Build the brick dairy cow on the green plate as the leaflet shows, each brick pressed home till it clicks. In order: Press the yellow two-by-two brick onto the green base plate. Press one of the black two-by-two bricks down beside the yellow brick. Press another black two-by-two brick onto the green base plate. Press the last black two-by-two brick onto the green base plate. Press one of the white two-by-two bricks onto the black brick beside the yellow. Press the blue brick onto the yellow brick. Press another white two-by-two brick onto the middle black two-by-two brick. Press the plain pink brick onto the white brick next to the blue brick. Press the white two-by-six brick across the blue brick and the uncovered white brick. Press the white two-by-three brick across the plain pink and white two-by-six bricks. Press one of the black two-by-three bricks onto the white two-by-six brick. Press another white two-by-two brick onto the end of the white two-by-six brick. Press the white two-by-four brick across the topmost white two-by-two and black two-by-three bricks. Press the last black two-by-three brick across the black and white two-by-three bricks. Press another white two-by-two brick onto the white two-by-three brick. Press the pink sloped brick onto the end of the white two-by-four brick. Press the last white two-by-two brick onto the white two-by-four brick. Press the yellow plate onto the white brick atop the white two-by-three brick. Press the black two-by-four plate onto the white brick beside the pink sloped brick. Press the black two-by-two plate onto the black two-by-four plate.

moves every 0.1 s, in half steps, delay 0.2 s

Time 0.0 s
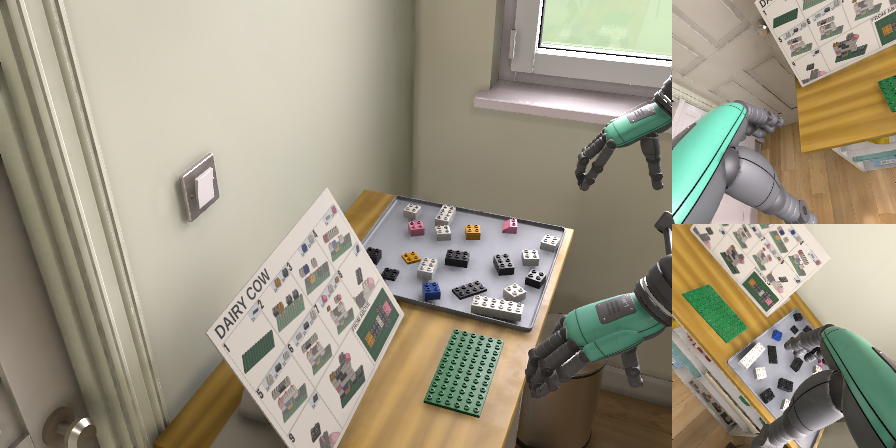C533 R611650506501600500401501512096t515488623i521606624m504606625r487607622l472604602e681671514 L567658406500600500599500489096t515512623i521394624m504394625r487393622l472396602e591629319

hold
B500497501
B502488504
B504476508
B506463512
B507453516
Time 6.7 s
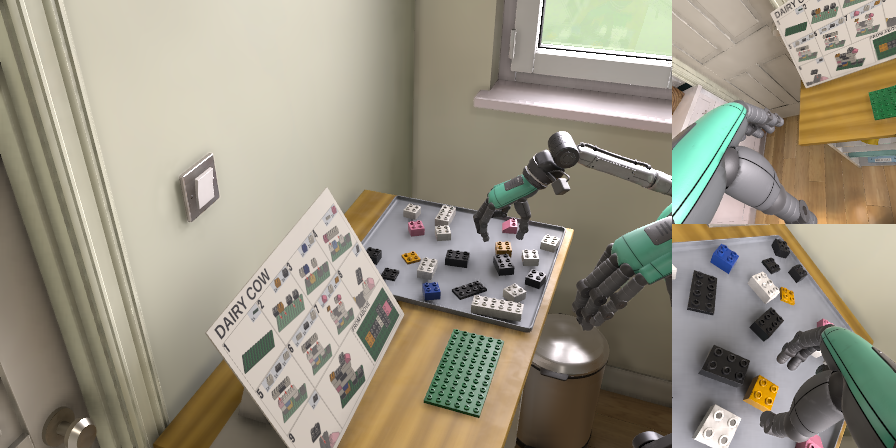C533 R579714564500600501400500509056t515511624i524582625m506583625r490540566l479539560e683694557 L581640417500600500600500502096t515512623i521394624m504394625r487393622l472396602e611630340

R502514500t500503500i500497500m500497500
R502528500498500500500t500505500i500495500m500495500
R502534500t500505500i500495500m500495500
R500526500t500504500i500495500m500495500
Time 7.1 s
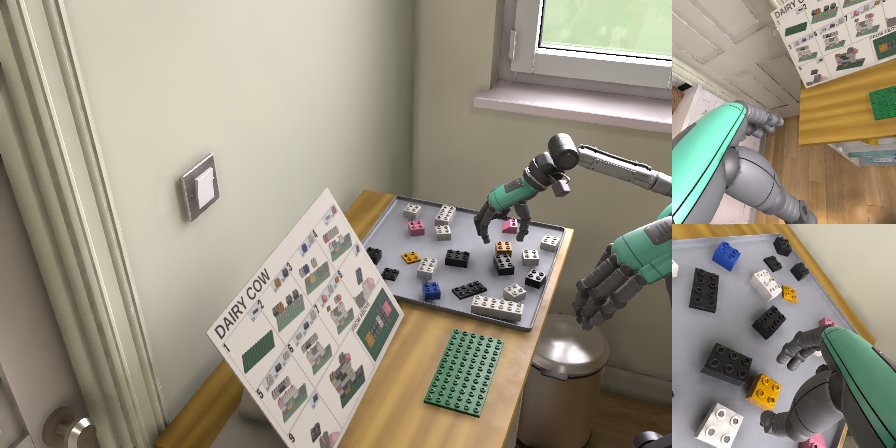C533 R580716564501600500400501509053t515513624i524581625m506581625r490540566l479539560e683694557 L581640417500600500600500502096t515512623i521394624m504394625r487393622l472396602e611630340

R500516500t500504500i500495500m500495500
Rt500504500i500495500m500495500
Rt500504500i500495500m500495500
Rt500504500i500495500m500495500
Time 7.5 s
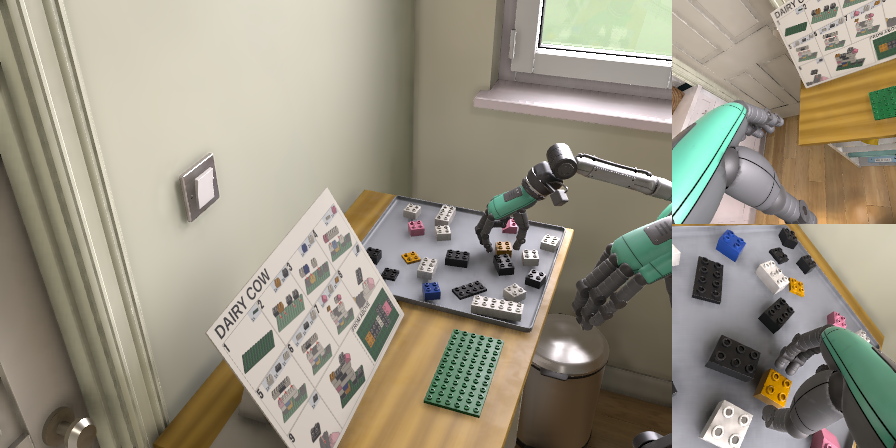C533 R580721564501600499400501509041t515518624i524574625m506575625r490540566l479539560e684695556 L581640417500600500600500502096t515512623i521394624m504394625r487393622l472396602e611630340

Rt500504500i500495500m500495500
R502496500t500504500i500495500m500495500
R500480498t500504500i500495500m500495500
R497462495t500501500i500499500m500499500
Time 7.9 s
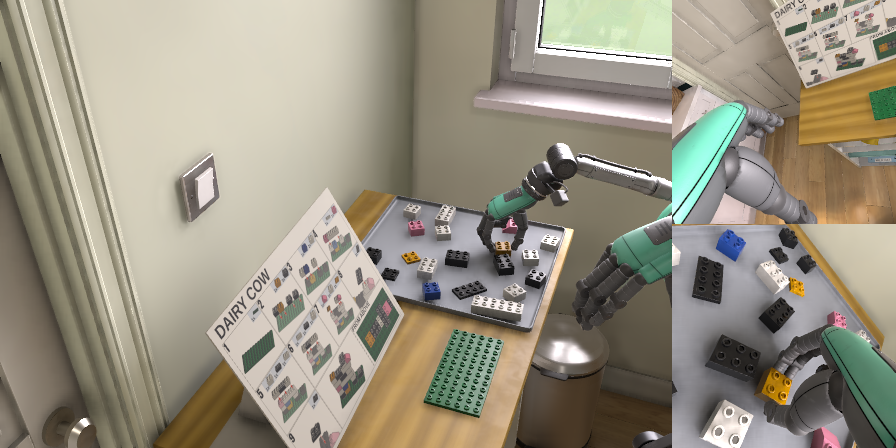C533 R580721564501600499400501509031t515523624i524568625m506568625r490540566l479539560e684695556 L581640417500600500600500502096t515512623i521394624m504394625r487393622l472396602e611630340

R477448474t500506499i499498499m500498499r500500499l500500499
R456448451500502500500t500510498i499496499m500497498r500500497l500500497
R437462426500506500500t501513497i499495499m500495498e441464540
R430482412500510500500r500500497l501500497e431454539
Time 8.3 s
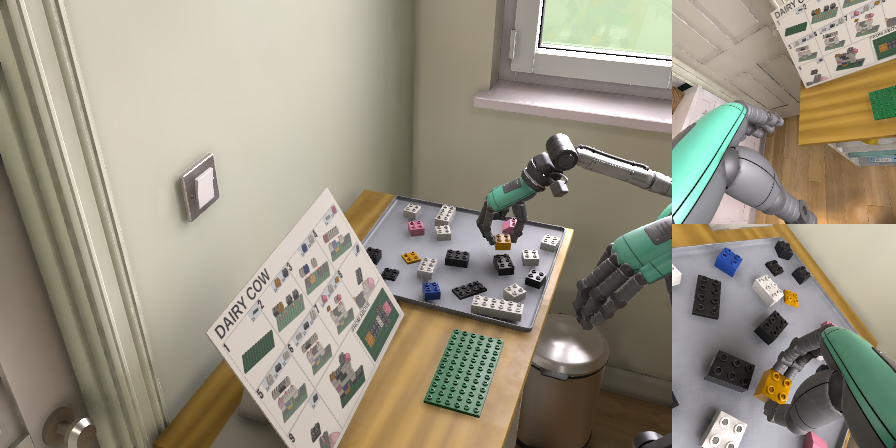C533 R577713561501600499400501509029t515523625i524567625m506567626r490540566l479539559e682694558 L582640417500600500600500502096t515512623i521394624m504394625r487393622l472396602e611630340

R430494404500512500500t501512497i499493498m499493498r500500497
R433498400500512502500r500500497l501501498
R438498397500512502500r500500497l500500498
R442500394500512502500
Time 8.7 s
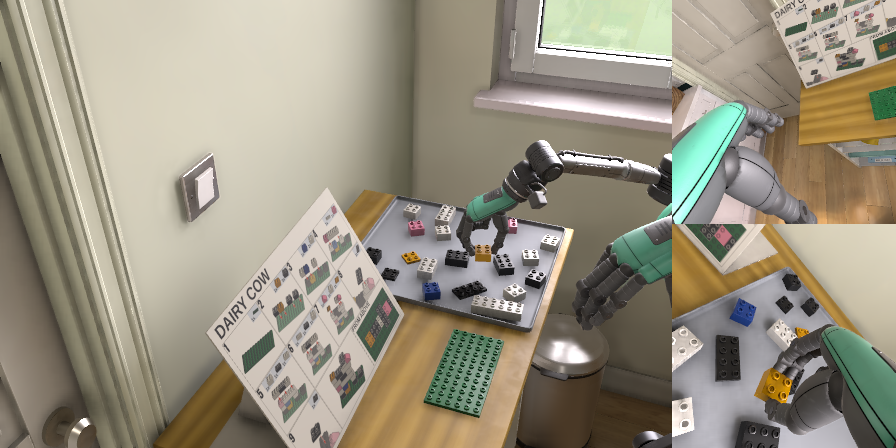C533 R563709544501600500401501516027t515524624i523566625m506566625r490540562l479539556e667686566 L581640417500600500600500502096t515512623i521394624m504394625r487393622l472396602e611629340

R449500392500512502500m500495498r500501497l500500498
R454500389500512502500
R459498386498512500500
R463500385498512500500r499501498l500501498
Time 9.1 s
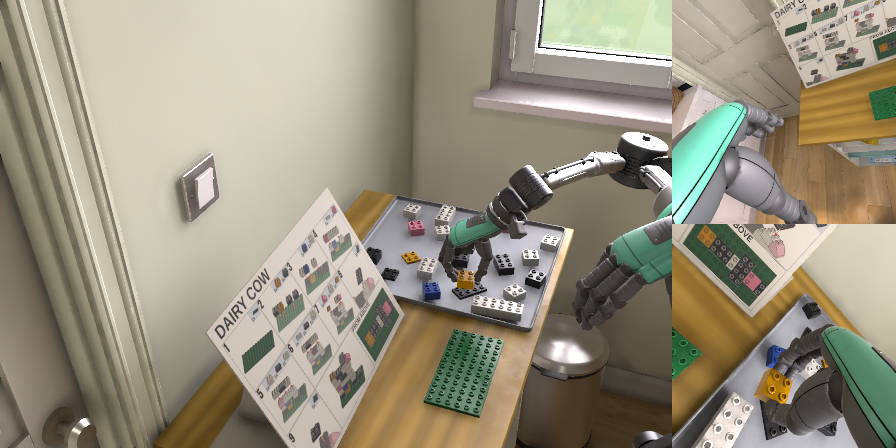C533 R552710522501600500403501524027t515524624i523566625m506566625r491540558l479540553e646674570 L581640417500600500600500502096t515512623i521394624m504394625r487393622l472396602e611629340

R469500384500512502500
R476500382500512502500
R483500381498512500500m500494498r500502499l500501499e392448428
R486504382498510500500e398464419
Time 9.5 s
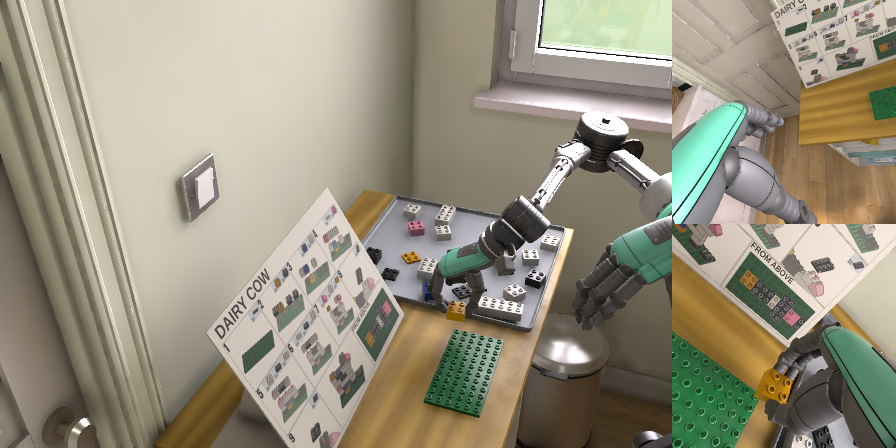C533 R545710499500600500405500532027t515524624i523566625m506566625r490541556l478541551e621659563 L581640417500600500600500502096t515512623i521394624m504394625r487393622l472396602e611629340

R491514389498508500500
R496524405
R498532438500502502500
R501534471
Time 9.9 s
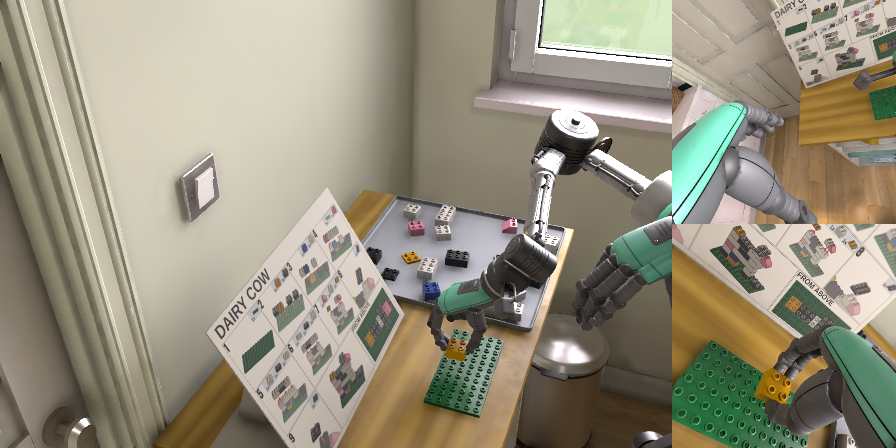C533 R542712476501600500408501539027t515524624i523566625m506566625r490543555l478542550e600651547 L581640417500600500600500502096t515512623i521394624m504394625r487393622l472396602e611630340

R500522492
hold
hold
R502500500
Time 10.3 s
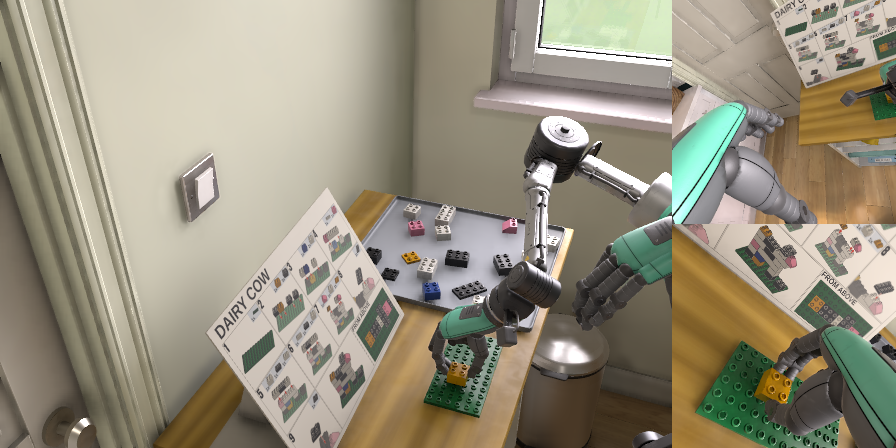C533 R542717470500600500408500539027t515524624i523566625m506566625r490543555l478542550e593650540 L581640417500600500600500502096t515512623i521394624m504394625r487393622l472396602e611630340

hold
R507502506500502500500
R510502509498502500500
R509504506
R503506503
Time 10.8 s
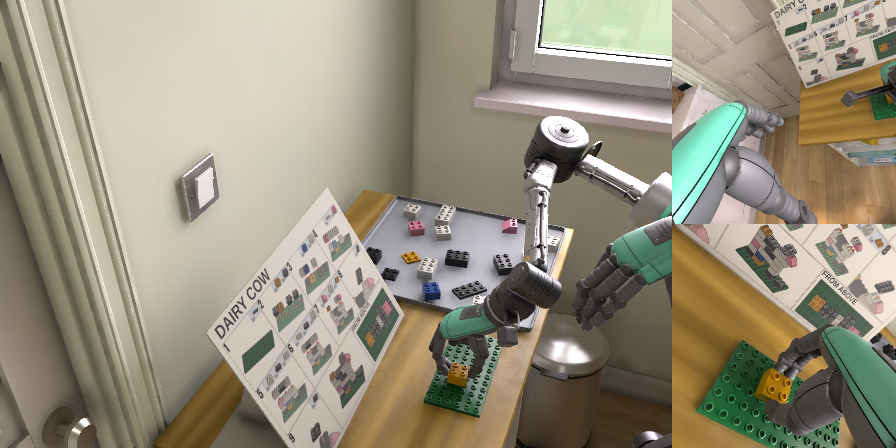C533 R543718471500600500408500540027t515524624i523566625m506566625r490543555l478542550e594650540 L581640417500600500600500502096t515512623i521394624m504394625r487393622l472396602e611630340

R502510500
R500510500
R500506500
hold
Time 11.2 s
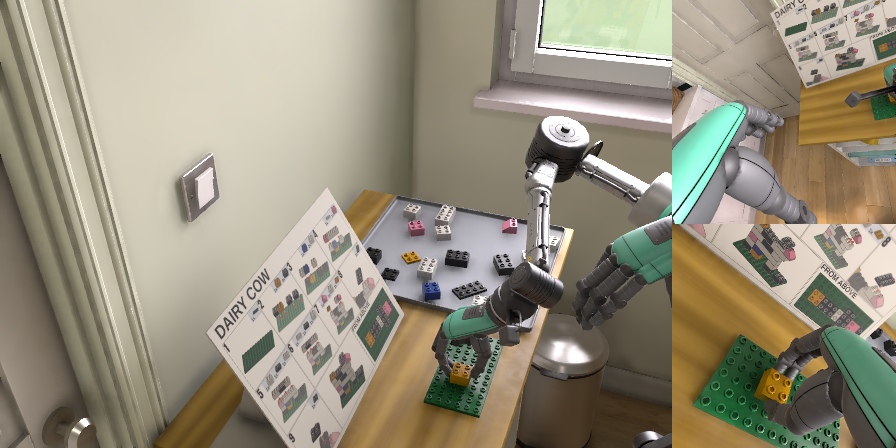C533 R544719472500600499408501540027t515524624i523566625m506566625r490543555l478542550e594651541 L581640417500600500600500502096t515512623i521394624m504394625r487393622l472396602e611630340

hold
R500500500
R500496500
hold
R500498498500502500500
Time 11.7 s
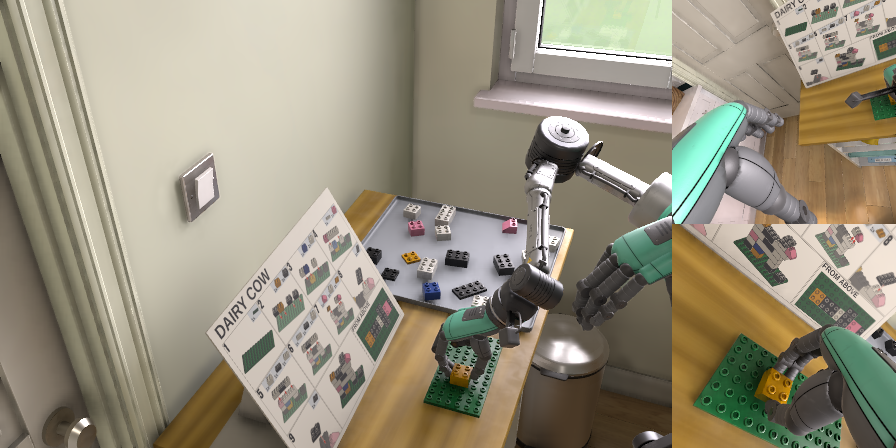C533 R544719472500600499408501540027t515524624i523566625m506566625r490543555l478542550e594651541 L581640417500600500600500502096t515512623i521394624m504394625r487393622l472396602e611630340

R500502498
R500506500
hold
hold
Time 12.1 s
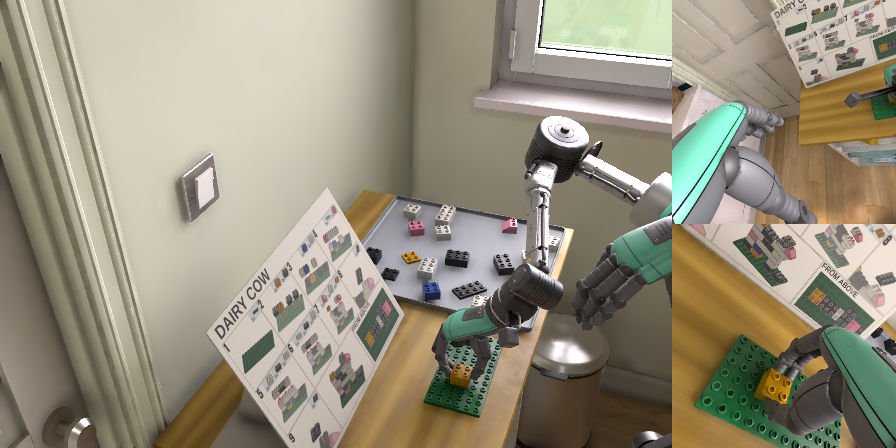C533 R544719471500600499409501541027t515524624i523566625m506566625r490543555l478542550e594651541 L581640417500600500600500502096t515512623i521394624m504394625r487393622l472396602e611630340

R502512500t501516496i500493498m500494498r500500501l500500501
R502520500t502524493i499489497m499490496
R502524500t502527492i499488497m499488496e494514499
R500524500e495514497
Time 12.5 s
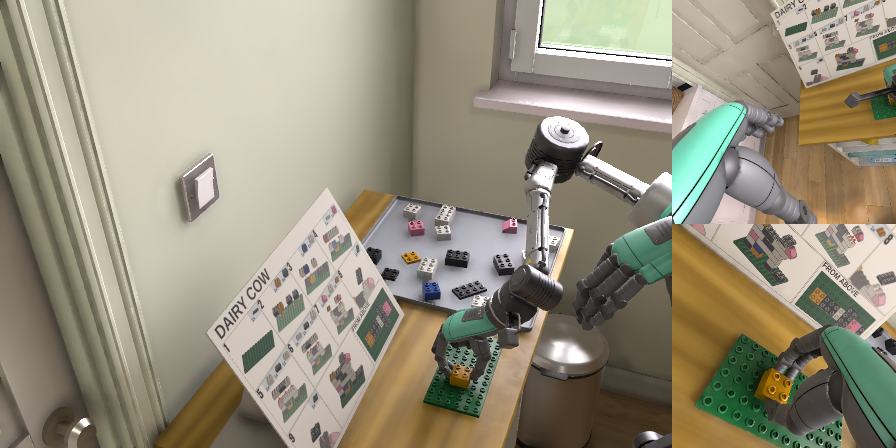C533 R544720471500600499409501541027t515524624i524566625m506566625r490543556l478542551e594651541 L581640417500600500600500502096t515512623i521394624m504394625r487393622l472396602e611630340

R500524502r500500499e496514501
Ri498487496m500488496
R501524502
hold
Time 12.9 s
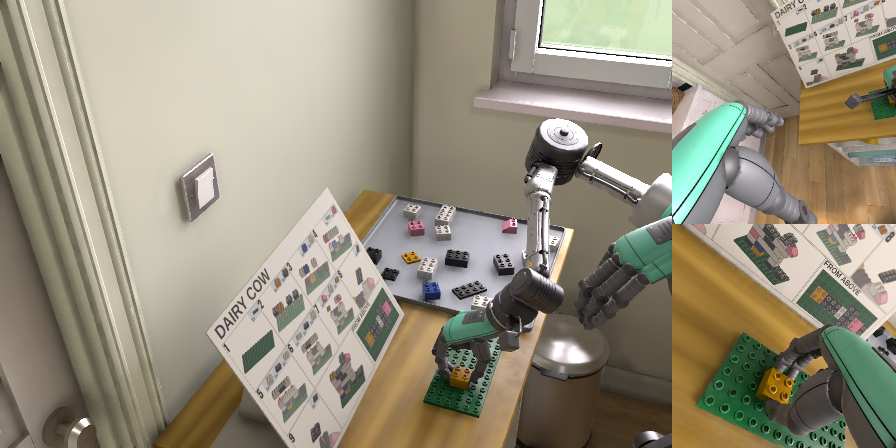C533 R544721471499600499409500541026t515524624i524565625m506565625r490543556l478542551e593652541 L582640417500600500600500501096t515512623i521394624m504394625r487393622l472396602e611629340

R501522502t502520495i499491498m500491497
R501512502t501507499i500497499m500497499
R502504500t500499500i500501500m500501500
R502502500i500501500
R502498500t500498500i500502500m500502500
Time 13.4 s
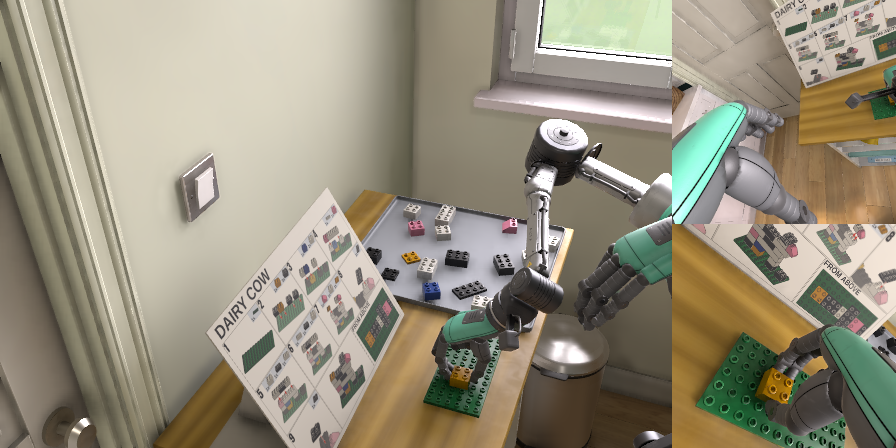C533 R544721471500600498409500541027t515524624i524565625m506566625r490543556l478542551e594653541 L582640417500600500600500502096t515512623i521394624m504394625r487393622l472396602e611630340

R502484500t500498500i500502500m500502500
R501466504t500495500i500507500m500507500r500499502l500499501
R501456531t500490500i500512500m500512500l500500503
R502458564t500490500i500513500m500512500r500498506l500499504
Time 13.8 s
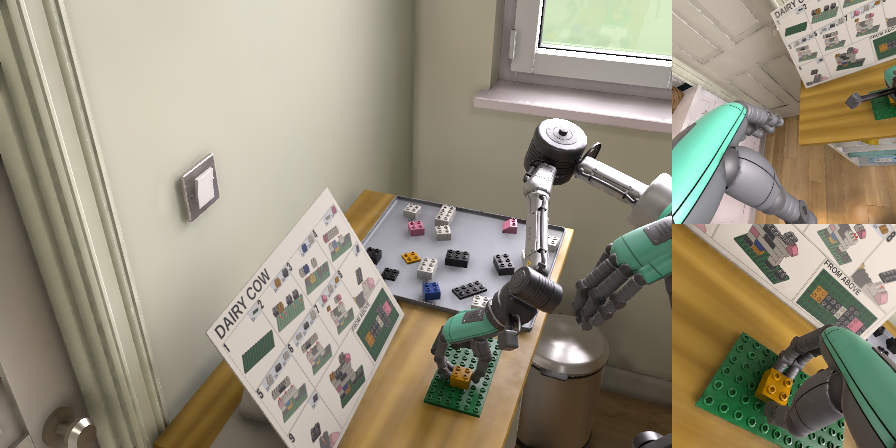C533 R544720471500600499409501541032t515521624i524568625m506568625r490543556l478542551e594652541 L581640417500600500600500502096t515512623i521394624m504394625r487393622l472396602e611630340

R501470595t500494500r500499504l501499503e570514572
R497484610l501498504e577530573
R492494615502500499500r500500502e579536568
R486496614l501499503e575540557
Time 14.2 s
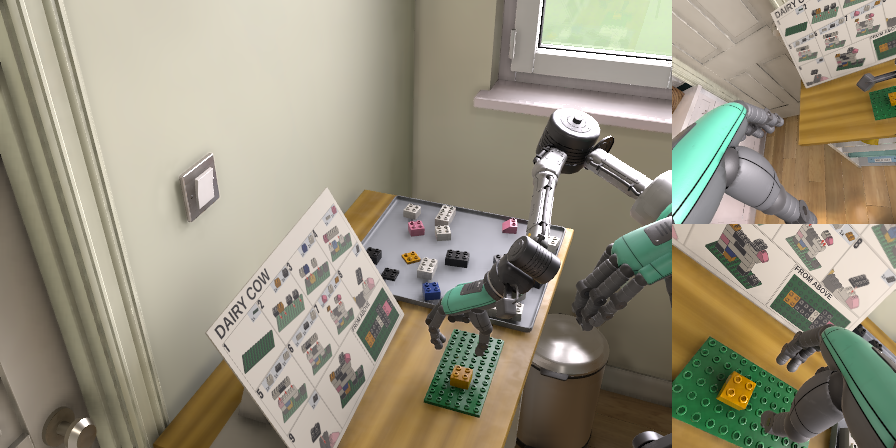C533 R544712482500600499409501541055t515511624i524582625m506581625r490541561l478540555e603651550 L581640417500600500600500502096t515512623i521394624m504394625r487393622l472396602e611630340

R480498612r500500502
R476500611r500500502
R468498612r500500502l500500501
R462498608r500500502
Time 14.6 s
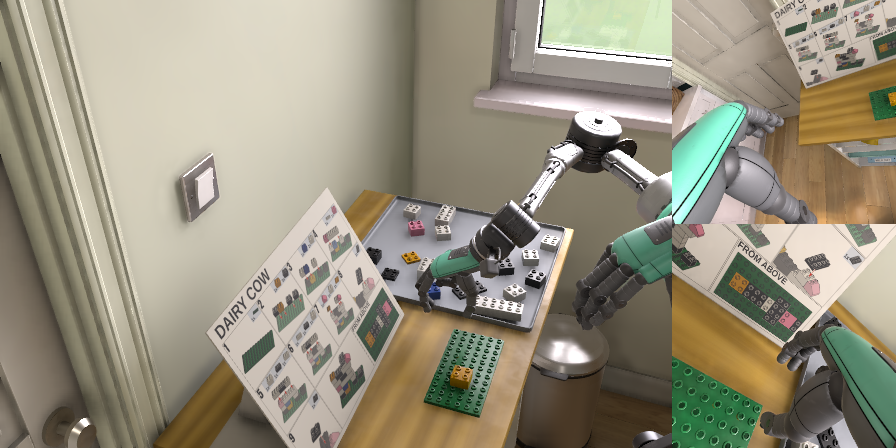C533 R541711505501600499409501540057t515511624i524582625m506582625r490541563l479539559e619659562 L581640417500600500600500502096t515512623i521394624m504394625r487393622l472396602e611630340

R457498607
R454498602
R448498601
R442498597
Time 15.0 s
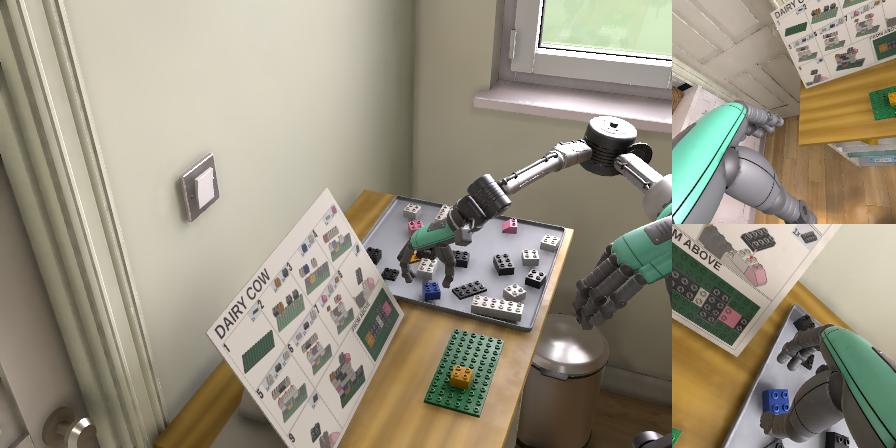C533 R534711527501600499409501540057t515511624i524582625m506582625r490541566l479539560e628664566 L581640417500600500600500502096t515512623i521394624m504394625r487393622l472396602e611630340

R435498594501500502500
R433500587e465492490
R432504579
R437510567
